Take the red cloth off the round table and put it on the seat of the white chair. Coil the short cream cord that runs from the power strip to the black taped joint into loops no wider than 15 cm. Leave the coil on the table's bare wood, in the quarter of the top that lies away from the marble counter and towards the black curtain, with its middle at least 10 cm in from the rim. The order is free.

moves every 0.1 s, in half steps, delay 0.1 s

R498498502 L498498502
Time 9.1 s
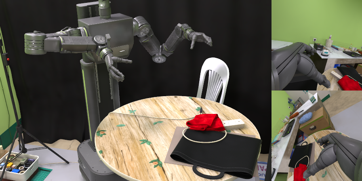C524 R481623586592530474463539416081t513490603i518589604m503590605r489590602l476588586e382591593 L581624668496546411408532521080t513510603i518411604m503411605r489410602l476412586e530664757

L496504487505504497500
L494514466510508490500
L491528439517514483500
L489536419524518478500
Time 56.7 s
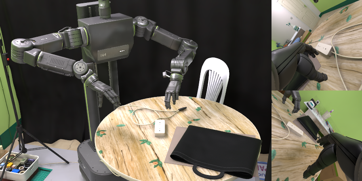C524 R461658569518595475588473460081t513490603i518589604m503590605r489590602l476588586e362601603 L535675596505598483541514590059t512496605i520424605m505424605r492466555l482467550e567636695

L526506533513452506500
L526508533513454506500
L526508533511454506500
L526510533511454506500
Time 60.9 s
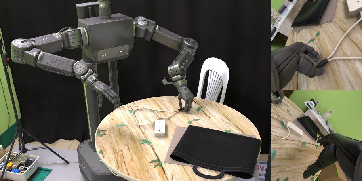C524 R461658569518595475588473460081t513490603i518589604m503590605r489590602l476588586e362601603 L551692616495599509448490585020t513477605i520444606m505444606r492466555l482467550e569638704

Lt500496500i500506500m500505500
Lt500495500i500506500m500506500
Lt500495500i500506500m500506500
Lt500499500i500506500m500506500
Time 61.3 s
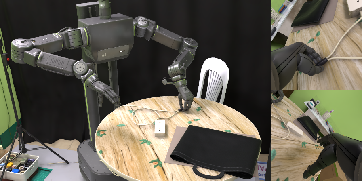C524 R461658569518595475588473460081t513490603i518589604m503590605r489590602l476588586e362601603 L551692616495599509448490585011t513474605i520450606m505450606r492466555l482467550e569638704

Lt500494498i500503498m500502498
Lt501485495i499506497m500505496r500500498l500500498
Lt502477491i498508496m500507495
Li498509496m500509495r500500497l501500498
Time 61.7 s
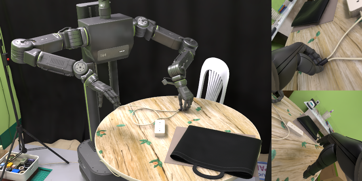C524 R461658569518595475588473460081t513490603i518589604m503590605r489590602l476588586e362601603 L551692616494599509448490585008t513472604i520452605m505451605r492466554l482467548e569638704

L500498502i498510496m499510496l501499498
Li498511496r500500498
Lr500500498l500500498
Lt503480492m499510495r500500498l500500498
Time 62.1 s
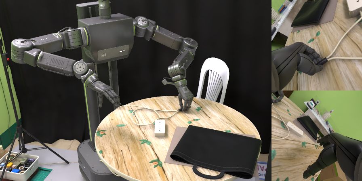C524 R461658569518595475588473460081t513490603i518589604m503590605r489590602l476588586e362601603 L551692616494599509448490585008t513472604i521452605m505451605r492466552l483466546e569638704

hold
Lr500500498l500500498
L500496502
L500486500500496500500
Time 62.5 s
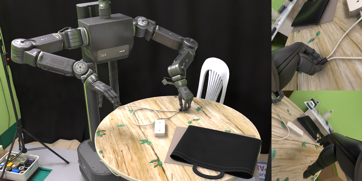C524 R461658569518595475588473460081t513490603i518589604m503590605r489590602l476588586e362601603 L551692617494599509448490585008t513472604i521452606m504451605r492466549l482466544e569638704

L498470498500494500500r500499499l500499499
L493456484500482500500e503480472
L485446473500472500500e502466447
L477446459500462500500e498454424
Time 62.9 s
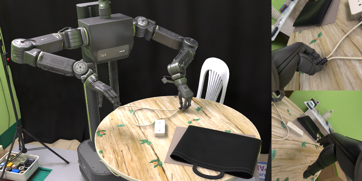C524 R461658569518595475588473460081t513490603i518589604m503590605r489590602l476588586e362601603 L551687615494599508444490582008t513472604i521452606m504451605r492465548l482465543e569635700

L475452451500456500500r499499499e495428406
L473462446500452500500e489406394
L476470445500452500500e479396390
L478478443500450500500e467402394
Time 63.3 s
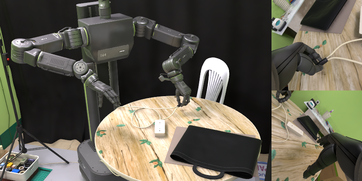C524 R461658569518595475588473460081t513490603i518589604m503590605r489590602l476588586e362601603 L546680606491599507423489563008t513472604i521452605m504451605r491464547l482465543e568622684

L478484441500450500500e454416398
L477488437500450498500e438432395
L474490432500452498500e429446401
L471494424500452498500e411460396
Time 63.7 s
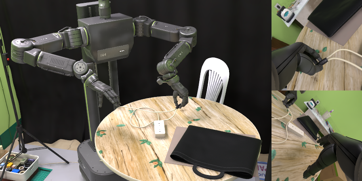C524 R461658569518595475588473460081t513490603i518589604m503590605r489590602l476588586e362601603 L542678595490599505409489540008t513472604i521452605m504451605r491464547l482465543e560610667

L468498417500452500500e398476400
L466502410498454500500e386494404
L466506410498458500500e376510412
L469516423498466500500
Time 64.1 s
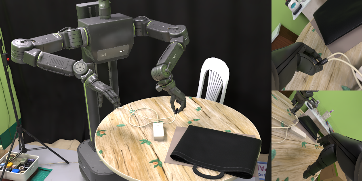C524 R461658569518595475588473460081t513490603i518589604m503590605r489590602l476588586e362601603 L537679581489599502402489514008t512472604i521452605m504451605r491464547l482465543e542607652

L476528441498474500500i497512495
L484540465498484500500
L491550482e448556486
L497552495e468556496
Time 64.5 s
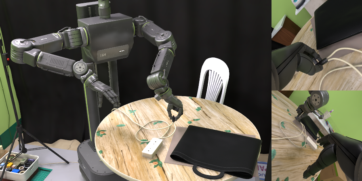C524 R460658569518595475588473460081t513490603i518589604m503590605r489590602l476588586e362601603 L534683573489599501401489503008t513472604i520452605m504451605r491464547l482465543e528614645

L500548502e480554500
L501532504
hold
hold
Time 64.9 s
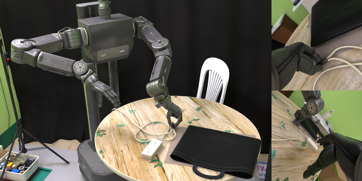C524 R461658569518595475588473460081t513490603i518589604m503590605r489590602l476588586e362601603 L534691572489599501401489503008t513472604i520452605m504451605r491464547l482465543e526621645

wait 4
L501498504
hold
hold
L501498504
hold
hold
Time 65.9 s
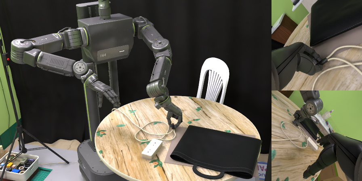C524 R461658569518595475588473460081t513490603i518589604m503590605r489590602l476588586e362601603 L534691572489599500401489503008t513472604i520452605m504451605r491464547l482465543e526621645

L503490517
L506482532e543468512
L510464547e562442519
L512448555500498500500e563424522
Re502500498 L512432555500498500500e555414522
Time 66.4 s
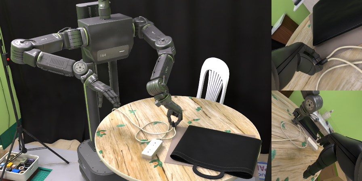C524 R461658569518595475588473460081t513490603i518589604m503590605r489590602l476588586e362601603 L535687577490599500401490503008t513472604i520452605m504451605r491464547l482465543e535613648

L509424548e544412524
L507430538e527424517
L505440529e516438513
L503462519
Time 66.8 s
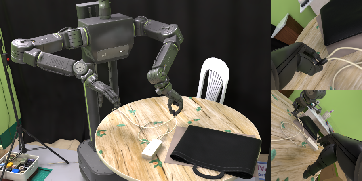C524 R461658569518595475588473460081t513490603i518589604m503590605r489590602l476588586e361601603 L536676584490599499401490502008t513472604i520452605m504451605r491464547l482465543e541600651

hold
hold
hold
hold
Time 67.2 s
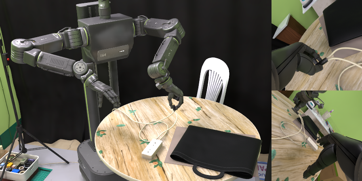C524 R461658569518595475588473460081t513490603i518589604m503590605r489590602l476588586e362601603 L536673585490599500401490502008t513472604i520452605m504451605r491464547l482465543e542597652

hold
hold
L502498502
hold
Rr500495501l500499500
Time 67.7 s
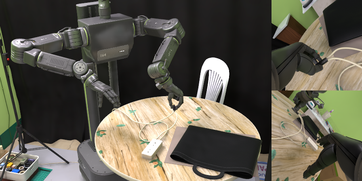C524 R461658569518595475588473460081t513490603i518589604m503590605r489590602l476588586e362601603 L536673585490599500401490502008t513472604i520452605m504451605r491464547l482465543e542597652

Ri501500500m501500500r500472498l501485506
Ri502500500m502500500r501448478l504459500
Rr502455460l506448478
Rr500477459l504465462
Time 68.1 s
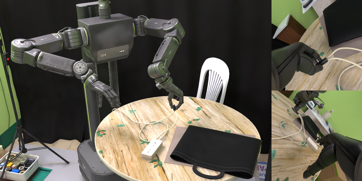C524 R461658569518595475588473460081t513490603i519589604m505590605r491546590l479556590e362601603 L537673585490599500401490502008t513472604i520452605m504451605r491464547l482465543e542597652

Rr501494479l502488468
Rr500499491l500501485
Rr501500496l500500495
R509502496498500502500t500505501i500492501m500495500l500500497 Li497513494m501509496
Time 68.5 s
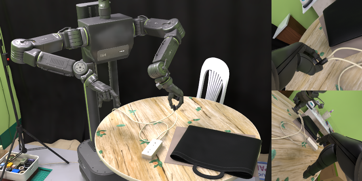C524 R461658569518595475588473460081t513489603i520589604m505590605r491533558l482533553e361601603 L537673585490599500401490502008t513472604i520452605m504451605r491464547l482465543e542597652

R524510480495500503500
R542520457491502506500t500504501i500494500m500495500
R561530436488502510500t500505500m500495500
R573538422486504512500t500504501i500499500m500499500
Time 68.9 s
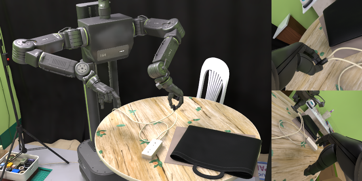C524 R464660565515595472588474461075t513494604i520580605m505584605r492534556l482533550e369601598 L536673585490599500401490502008t513472604i519452605m506451605r491464547l482465543e542597652

R583542412485504514500t500514501i500493501m500494500r500500498l500500499
R588544406483506513500t500502500i500499500m500499500r499500500l501500500
R591544405481504513500t500510501i500495501m500494500r500500499l500500499
R593546403481504513500t500495499i500503500m500501500r500500501l500500501
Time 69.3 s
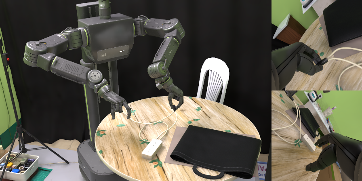C524 R477668550507593465589478460063t513503605i520577606m505580605r492534555l482533550e388603590 L537673585490599500401490502008t513472604i519452605m506451605r491464547l482465543e542597652

R593546403481504515500m500501500
R588544406483506513500
R581540415483504513500 Li499512495m499508496
R570534427484504509500l500500499
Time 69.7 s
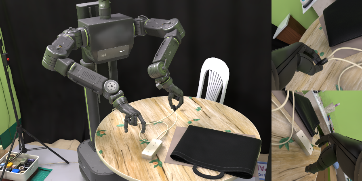C524 R492675533499590457590482460067t513499605i520579606m505580605r492534556l482533551e411608587 L537673585490599500401490502008t513472604i519452605m506451605r491464547l482465543e542597652

R556528441486504508500
R541518457489502506500
R523508476
hold
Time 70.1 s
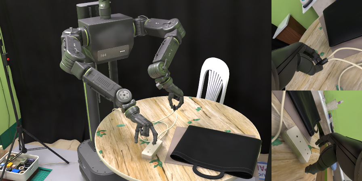C524 R501680523494587451590483460068t513499604i520579606m505580605r492534556l482533550e425612589 L537673585490599500401490502008t513472604i520452605m506451605r491464547l482465543e542597652

hold
hold
R500498502
hold
hold
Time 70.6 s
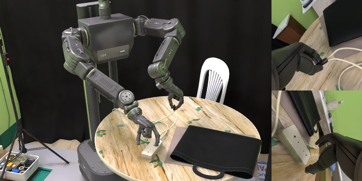C524 R502680522494586450590483460068t513499604i520579606m505580605r492534556l482533550e426613589 L537673585490599500401490502008t513472604i520452605m506451605r491464547l482465543e542597652

Lt504480492m499509496
hold
R497498504
hold
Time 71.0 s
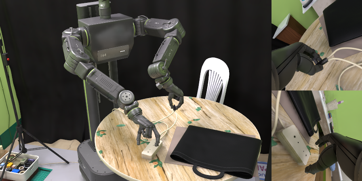C524 R501680522494586450590483460068t513499604i520579606m505580605r492534556l482533550e426613589 L537673585490599500401490502008t513472604i520452605m506451605r491464547l482465543e542597652

hold
R497498504
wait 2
R504516501502502500500t500505500i500497500m500495500
R509534498502502498500t500511500i500491500m500489500
R511548494t500512500i500490500m500488500
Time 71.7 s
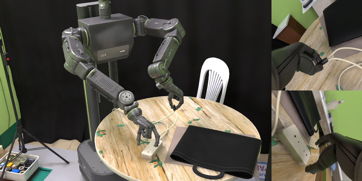C524 R502682522494587451590484460058t513504605i520575606m505575605r492534556l482533550e428614590 L537673585490599500401490502008t513472604i520452605m506451605r491464547l482465543e542597652

R511550494t500511500i500490500m500488500
R509540496t500511500i500489500m500488500
R506530499t500498500i500488500m500488500
Rt501507499i500496499m500499499r500500499
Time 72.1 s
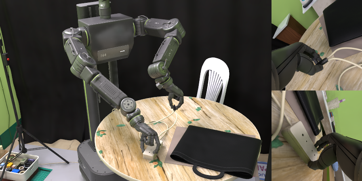C524 R504688521495587451590483459041t512510605i520566606m505561605r492534556l482533550e433620593 L537673586490599500401490502008t513472604i520452605m506451605r491464547l482465543e542597652

Rt502512499r500500498l501500499
Rt502516498i500497499m501499500l501500498
Rt503516498i500495499m501497501r500500498
Rt503517498i499494500m501496501 Lt505479492m498509496
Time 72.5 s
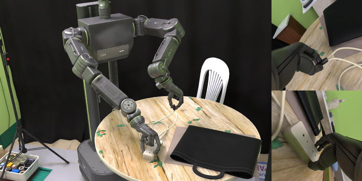C524 R504689520495587450590482459041t511511604i520566605m504563604r492534553l482533548e434621593 L536673586490599500401490502008t513472604i520452605m506451605r491464547l482465543e542597652

Ri499493499m501495500r500501498l500501499 L500500500
Rt503519497i499492499
hold
R497512506t504521496i499491499m501493500r500500499l500500499
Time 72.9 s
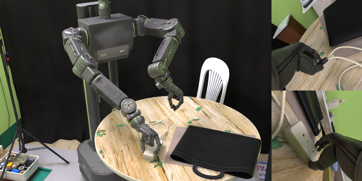C524 R504689520495586450590482459040t511511604i519566605m504563603r492535552l482534547e435621593 L536673586490599500401490502008t515472604i520452605m505452605r491464547l482465543e542597652

R497508506t504522496
R497504506t504523496i499490499m501492500 Lt502479492
R497502504t504524495i499489498r500501499l500500499
R497502504t504525494i499488498m501491499
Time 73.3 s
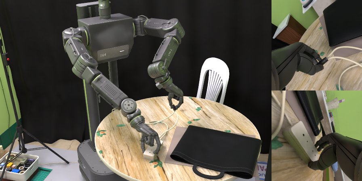C524 R504689520495587450590482459039t512512604i519567605m504561604r492535551l482534546e434620593 L536673585490599500401490502008t514472604i520452605m505452605r491464547l482465543e542597652

Rt504526494i499487498
R497502506t503526493i499485497r500500499
Rt503527493i498483497
Rt503528493
Rt503529492i498481496l500501499
hold
Rt504531491i498480496m501495500r499500499
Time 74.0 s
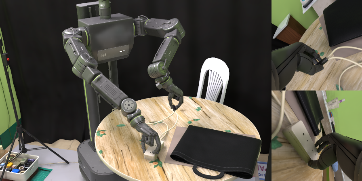C524 R504689520494587451590483459036t513514604i520568606m505558603r492535549l482535545e434620593 L536673585490599500401490502008t514472604i520452605m505452605r491464547l482465543e542597652

Rt504532490i498479496
Rt504532489i498478495m500494499
R497502506t504533488m500494499l500500499 L500496502492502501500
R497500506t504534487i498477494r500501499 L499490504479506502500e519478516
R497496506t504535487i498475494 L497484506467508502500t501479492m500507497e531468528
R497492508 L497478508460510505500e540468536
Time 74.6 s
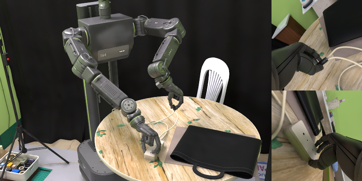C524 R504689520494587451590483459033t513516604i520570605m505555602r491536548l481535544e434620593 L536672585489599494401489505008t514472604i520452605m505452605r491464547l482465543e545594654

R499492508t504535486i497472493r500500499 L494478509458512505500e543474541
Rt505536484i497467491m500495499 L494478509456512506500e545482543
Rt505533485i497467491m500488495 L495480507456512506500e545494543
R497496504 L494482509456512506500e547512543
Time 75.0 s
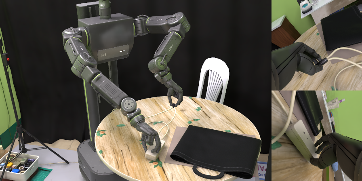C524 R504688520494587451590483459024t512522603i520570606m505548601r491536548l481535544e433619592 L536668585485594469402489514008t513472604i520452605m505451605r491464547l482465543e552590661

Rt505534484i497465489m500493497l500500499 L493482507458512505500e551528546
Rt506533484i497466490m500501502r500501499 L493482507458510505500e549540546
Ri498468492m500504504 L495484505467508504500e540542538
L497490506477504504500
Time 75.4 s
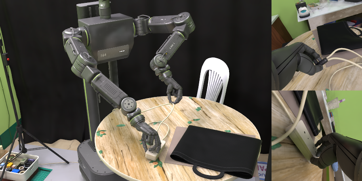C524 R504688520494587451590483459020t512523603i519571606m505541598r491536547l481535543e433619592 L535665586481585451403491522008t513472604i520452605m505451605r491464547l482465543e560595669

Ri498466490 L499494504
Rt505533484i497461488m500501502
hold
Rt505532484i498467492m500502502
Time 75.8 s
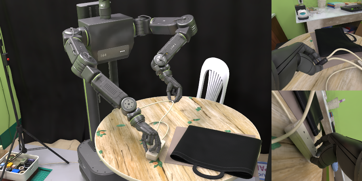C524 R504688520494587451590483459020t513524603i517571606m505541599r491536547l481535543e433619592 L534664586479581446403491524008t513472604i520452605m505451605r491464547l482465543e561597671

Ri502467492m500504503
Ri501464490
hold
hold
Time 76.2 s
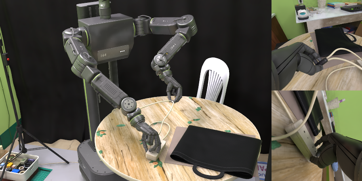C524 R504688520494587451590483459020t514524603i520571606m504542600r491536547l481535543e433619592 L534665586479581446403491524008t513472604i520452605m505451605r491464547l482465543e561597671

Rt503531485i498465491
hold
Ri497464490 L496498499
hold
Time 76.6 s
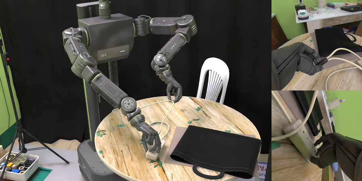C524 R504687520494587451590483459020t512524603i524570606m504543600r491536547l481535543e433619592 L534664586479581446403491524008t513472604i520452605m505451605r491464547l482465543e561597671

Rt505530486i493468492m500503502
R497504506t506528487i491470492
Rt506525490i491471493m501505503
Rt506526489i494467491m501504503
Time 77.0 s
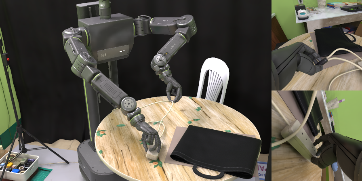C524 R504687520494587451590483459020t512524603i522571606m504544600r491536547l481535543e433619592 L534665585479581446403491524008t513472604i520452605m505451605r491464547l482465543e561597670

Rt506531485i496462487m500502502
Rt506533483m500500501
Ri494462487m500499500
Rt506531485i491468491m500499500
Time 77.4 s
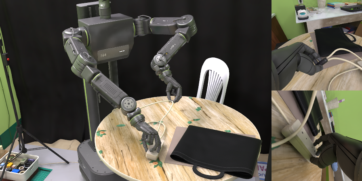C524 R504687520495587451590482459021t512524603i526569606m505545601r491536547l481535543e433619592 L534664586479581446403491524008t513472604i520452605m505451605r491464547l482465543e561597670

Rt507529487i491469491m500501501
Rt506526489i493470492m500503502
Rt505531486i497465490m500502502
Rt505533484i497463488m500501501
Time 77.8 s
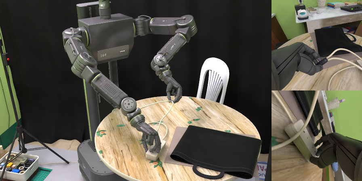C524 R504688520494587451590483459022t514523603i520571606m505545601r491536547l481535543e433619592 L534665585479581446403491524008t513472604i520452605m505451605r491464547l482465543e561597670

Ri497462488m500499500
Ri495467491 Lt504479492m500508496
Rt505532485i498468492m500496498
Rt502534484i503464490
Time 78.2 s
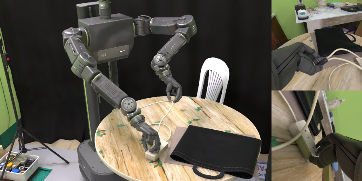C524 R504688520494587451590483459021t516524604i516571606m505544601r491536547l481535543e433619592 L534665585479581446403491524008t513472604i520452605m505451605r491464547l482465543e561597670

Rt503532484i499465490m500495497
Ri497464490m500497498
Rt505531485
Ri497465490
